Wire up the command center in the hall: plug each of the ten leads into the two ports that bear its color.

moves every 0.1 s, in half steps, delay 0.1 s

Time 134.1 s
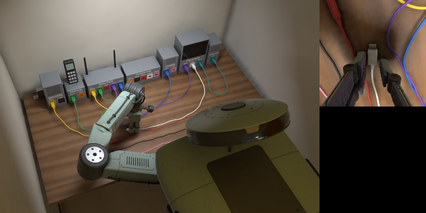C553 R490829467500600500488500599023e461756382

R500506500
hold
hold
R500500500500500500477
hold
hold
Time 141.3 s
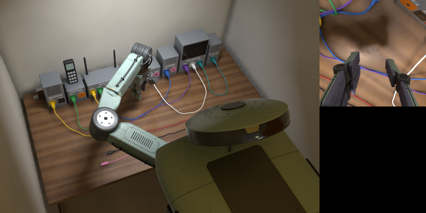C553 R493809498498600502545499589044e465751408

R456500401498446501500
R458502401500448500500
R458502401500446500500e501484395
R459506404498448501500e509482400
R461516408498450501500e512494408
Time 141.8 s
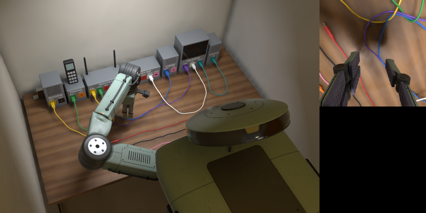C553 R483809473497600501501499600044e463748385

R465528419497456499500e512504418
R471540434497464499500
R478540455498474501500
R487528473498484501500
R494516485500492500500
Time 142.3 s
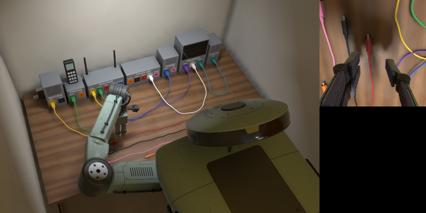C553 R474818453497600499462500593044e466750363

R498506494
hold
hold
R500512500498500501475
R500524500
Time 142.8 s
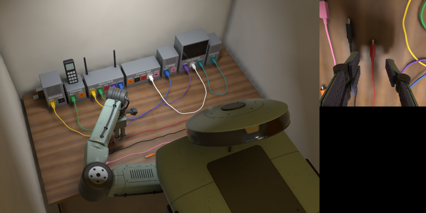C553 R473820452497600499460500592044e466751363

R498532501
R497536499
R499534498e496510501
R500528500
R500516500
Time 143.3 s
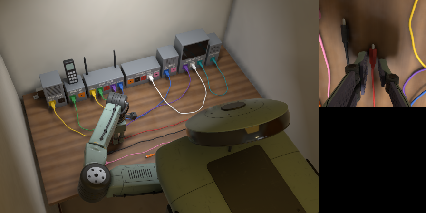C553 R473829451497600498460500592019e465754364

R500510500
hold
R500502500500500500481
hold
hold
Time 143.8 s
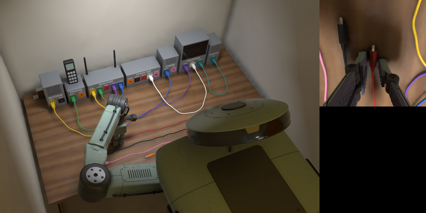C553 R473830451497600498460500592017e465755364

hold
hold
hold
hold
hold
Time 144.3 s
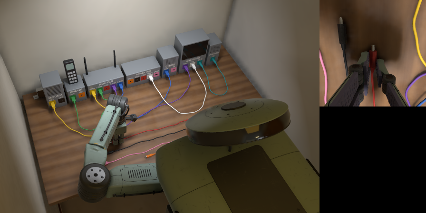C553 R473831451497600498460500592010e465755364

hold
hold
R498494501
R498482501
R499466503500502500500
R498452507500506500500
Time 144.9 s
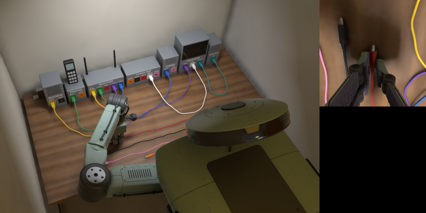C553 R473828452497600498461500592010e465754363

R495444521500518500500
R492444540500532500500e498480533
R488454554500542500500e493486550
R486464563500550500500e490498557
R484478566500554500500e487508563
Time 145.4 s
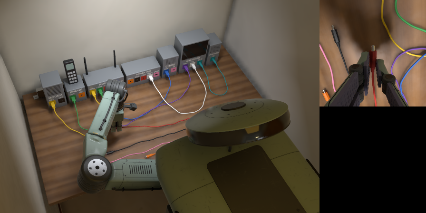C553 R470814461496600499487500599010e464750374

R484492566500554500500e489514560
R484498566500556500500e491516561
R484500566501556502500e493516560
R485500568501556502500e495516560
R483500568503556501500e499514558
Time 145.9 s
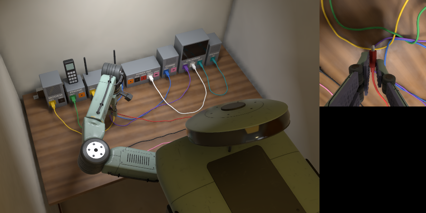C553 R466812480497600501539501592010e462754391

R484500566502554499500
R484502564500554500500
R486506563501554502500
R486510559501548502500
R488520547501538502500e507514542
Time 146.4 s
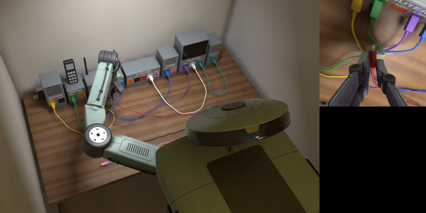C553 R462812498498600502579500561010e463759408

R489530538503530501500e506514532
R491532531503522501500
R494528524500516500500
R497520514500510500500
R497512508
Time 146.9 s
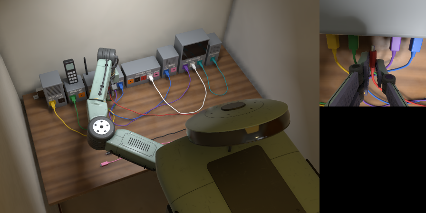C553 R460820507499600502591500541010e464763415

R499504503500502500500
R501502502500502500500
hold
R500500500
hold
R498498505502498499500
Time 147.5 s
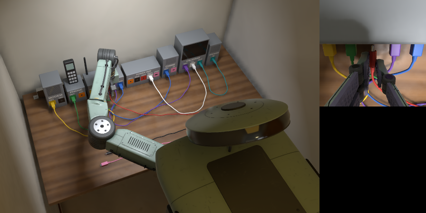C553 R459821507498600503592500539010e464764416

R496498512503498501500
R497500514503498501500
R496500512
R494500513
R493500515
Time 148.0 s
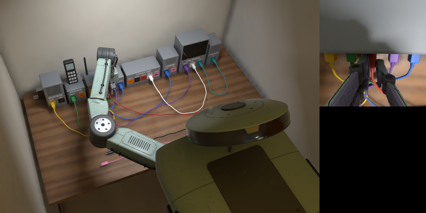C553 R458821511498600504591500541010e465764418

R494500517
R492500518
R492500518
R493500515
R493500515
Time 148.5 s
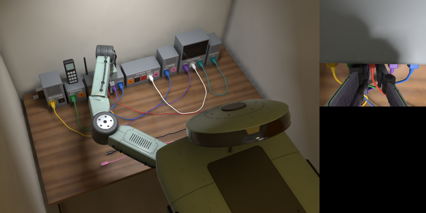C553 R457821512499600502591500541010e466765422

hold
R495500510
R498500505
R499500503
R500500500
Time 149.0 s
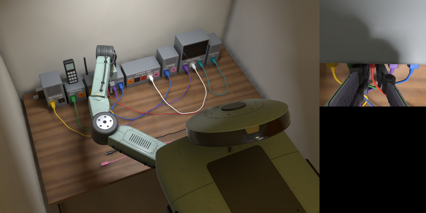C553 R457821512498600503591500541010e466765421

Re498492494
hold
hold
hold
R500500500500500500510
R500500500500500500509
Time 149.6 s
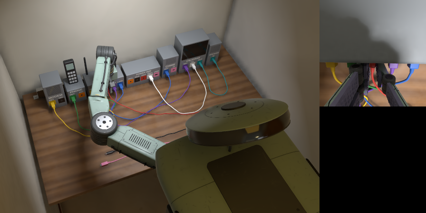C553 R457821512498600504591500541010e466764420

hold
hold
hold
hold
R502496499
R503488497
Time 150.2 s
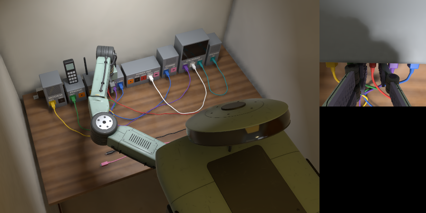C553 R457821512498600504591500541019e466764420

R512476493500504500500
R526464490500510500500
R550462492500522500500
R583466492500534500500e502478493
R607476494500544500525e503482501
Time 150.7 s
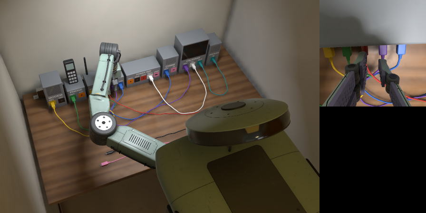C553 R466813510499600505596500529019e466759417

R622482494500550500500e506488510
R624488493497552499500e508492516
R626496488497552499500e509498524
R626500488499552498500e511502528
R630500487499554498500e516500537
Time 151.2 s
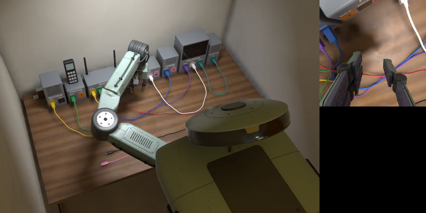C553 R500809508500600504598501482044e468757422

R628500488499552498500
R628500488499552498500
R624502487500552500500e530500555
R625502486498552501500e539496562
R628500488497552499500e545498566
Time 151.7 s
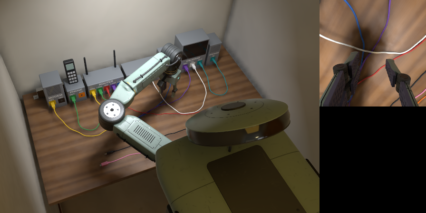C553 R535809504502600504577501436044e476757437

R626500488499550498500e549502567
R622506488500550500500e553506565
R618518489500548500500e560510567
R605530490499544498500e557516560
R584540491499536498500e548520546
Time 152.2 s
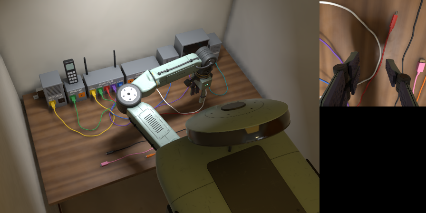C553 R569812501502600502539501408044e491759455

R560538494501524497500
R537528497502514499500
R519514499500508500500
hold
R500502500
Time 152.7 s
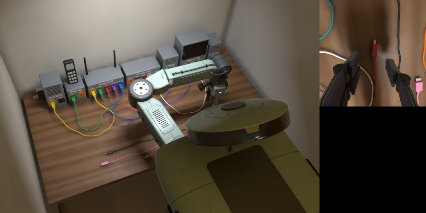C553 R581819500503600501522500402044e497762460

hold
hold
R500510500500498500475
R499524498
R499534496499500498500
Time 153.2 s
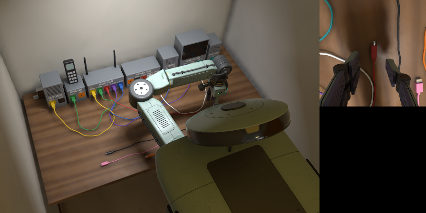C553 R581821500503600501523500403040e497764460

R500536496
R501532497
R502526499
R500518500
R498510501e500498500
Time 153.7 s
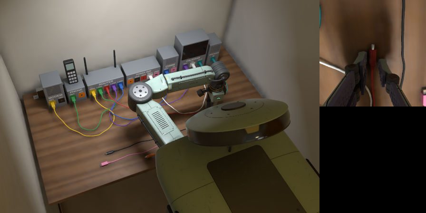C553 R581830499504600501523500403019e496769461

R500506500
hold
R500502500
R500502500500500500481
hold
hold
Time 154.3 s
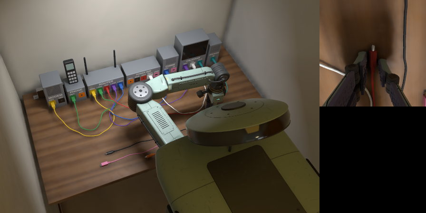C553 R581830499503600501523500403017e497768461

hold
hold
hold
hold
hold
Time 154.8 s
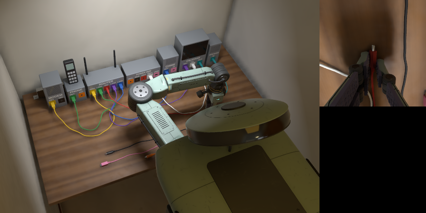C553 R581831499503600501523500403010e496768461

hold
hold
R500492500
R500482500
R500464500
R498450501500498500500
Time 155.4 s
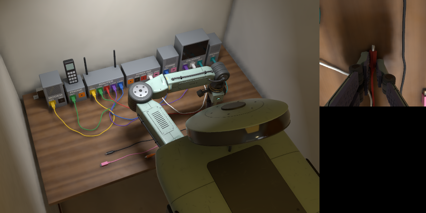C553 R581829499504600501523500403010e496767460

R493442503500496500500e497466493
R485440506500490500500
R464448512500476500500
R441458520500462500500
R424472525498452501500
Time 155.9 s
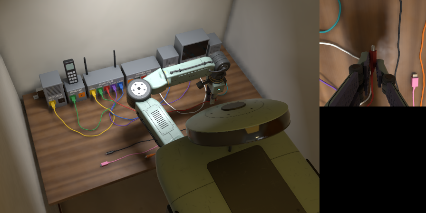C553 R575813501504600502536501407010e492759456

R416480528498448501500e462482461
R414488528500446500500e463484460
R414496528500444500500e466490462
R414500528500444500500
R416500528501444502500
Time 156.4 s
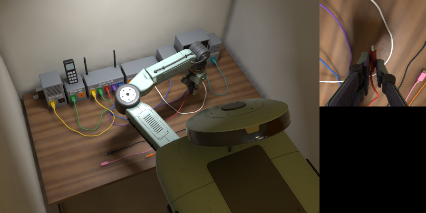C553 R554809508503600502574499433010e484756447

R414500528501444502500
R416500528500446500500e481492473
R412500527500444500500
R414500526501444502500
R416502528501444502500
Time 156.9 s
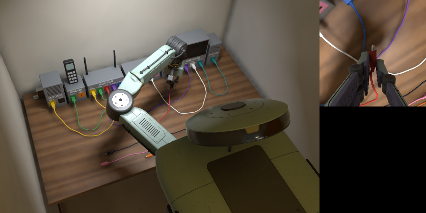C553 R530809516502600503598499480010e478755439

R420506526500448500500e494494490
R430514525500456500500
R444522521501464502500
R458534518501472502500
R467538515501480502500
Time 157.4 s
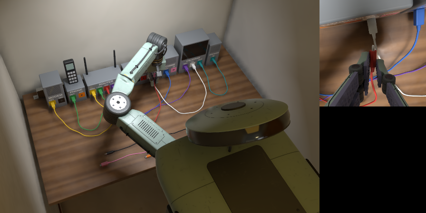C553 R509813523499600503596500528010e476757437

R475536512500486500500
R482528509500488500500
R488520507500492500500
R491512505501496502500
R496506501
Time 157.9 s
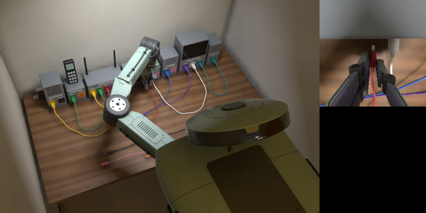C553 R503820526499600503592500539010e476761438

hold
hold
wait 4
R500498500
hold
hold
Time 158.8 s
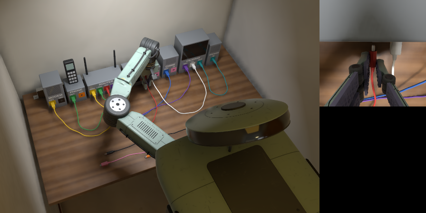C553 R503821526498600503592500539010e476761438

hold
R499502509499496498500
R498502516499494498500
R496502517
R494500513e507494508
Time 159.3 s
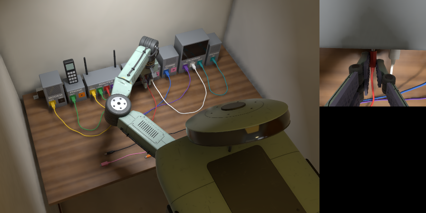C553 R502821528499600503591500542010e477761439

R494500513
R495498515
R492500518
R490502523
R491502521504500500500
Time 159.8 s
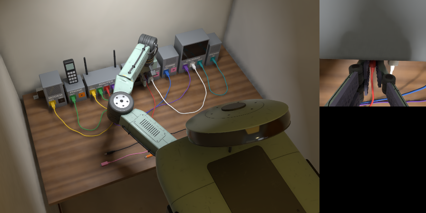C553 R501821531500600501591500542010e479761443

R492502518
hold
hold
R495502510
R498502505
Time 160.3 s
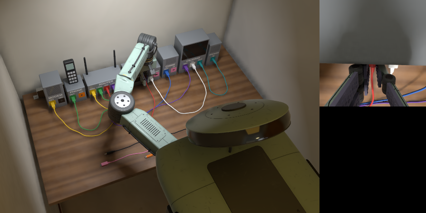C553 R501821531500600501591499542010e479762443

R499502503
R500502500
hold
hold
R501500502500500500510
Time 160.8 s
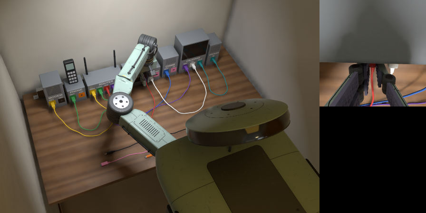C553 R501821531499600503591499542010e478761442

R500500500500500500508
hold
R500500500
hold
R501494497
R500484494500498500500
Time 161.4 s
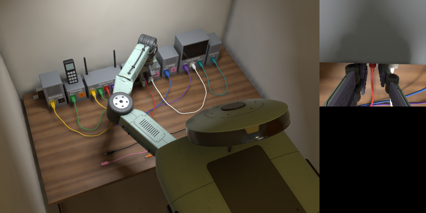C553 R501821531499600503591499542018e478761442

R497470482500494500500
R493462466501488502500e484472470
R480464443503474501500e470466445
R472468421503462501526e462466422
R464476405503452501500
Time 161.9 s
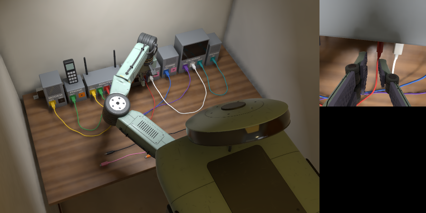C553 R499813524498600504586499551018e474756434

R463484397501448502500
R464494394501448502500e470476398
R463498392501448502500e476476393
R462500390501448502500e483478393
R462502390500448504500e492478394
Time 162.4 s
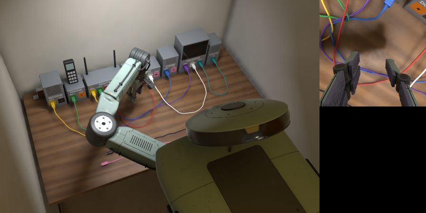C553 R488809492493600505548499588044e464748400

R464502389500448504500
R464502389499446503500e495514397
R462500390499446503500e500520399
R462504388497446503500
R465512396497450503500
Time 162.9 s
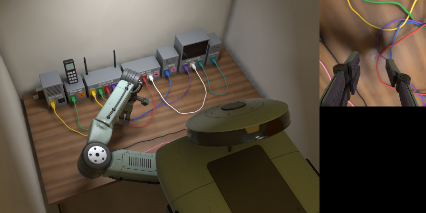C553 R478810462487599501500499600044e465748371

R467520403497454503500
R472532416497460503500
R477540434497468503500e519504448
R486534458498480501500
R491520478498488501500
